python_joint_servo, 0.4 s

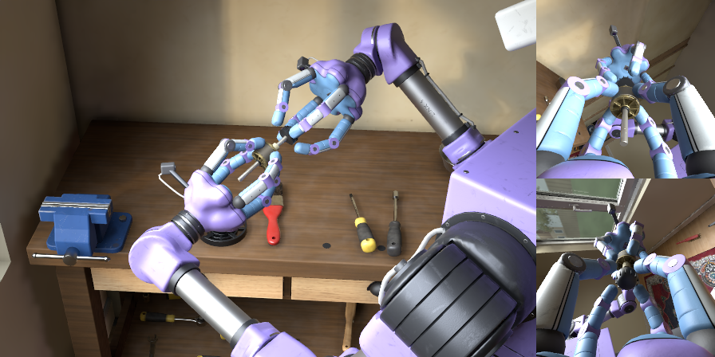R joints 26 19 102 128 -117 -152, 579 -111 332, 8 93 -36, -68 -21 -70, 45, tips 0 -32 178, 32 0 179, 0 32 179, -32 0 179. L joints 22 -6 77 140 -109 154, 585 -46 306, -7 -94 34, 36 30 88, 37, tips 0 28 177, 29 0 177, 0 -29 177, -28 0 177. Camera -190 772 1066, 56 -59 -58, -73 -68 0
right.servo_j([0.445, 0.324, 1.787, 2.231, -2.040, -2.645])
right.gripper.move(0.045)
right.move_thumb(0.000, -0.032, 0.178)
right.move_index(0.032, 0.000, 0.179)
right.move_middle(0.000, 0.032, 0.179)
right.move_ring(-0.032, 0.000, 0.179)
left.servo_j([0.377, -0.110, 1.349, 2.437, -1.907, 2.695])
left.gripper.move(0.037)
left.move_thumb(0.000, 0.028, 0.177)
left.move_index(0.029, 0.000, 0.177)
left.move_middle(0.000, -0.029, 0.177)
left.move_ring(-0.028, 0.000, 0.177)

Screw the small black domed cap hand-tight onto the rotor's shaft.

right.servo_j([0.446, 0.323, 1.786, 2.233, -2.045, -2.915])
right.move_thumb(0.000, -0.033, 0.178)
right.move_index(0.032, 0.000, 0.178)
right.move_middle(0.000, 0.032, 0.178)
right.move_ring(-0.032, 0.000, 0.178)
left.servo_j([0.384, -0.110, 1.342, 2.445, -1.919, 2.973])
left.gripper.move(0.022)
left.move_thumb(0.002, 0.006, 0.164)
left.move_index(-0.001, 0.003, 0.160)
left.move_middle(0.004, 0.000, 0.160)
left.move_ring(-0.008, 0.001, 0.167)
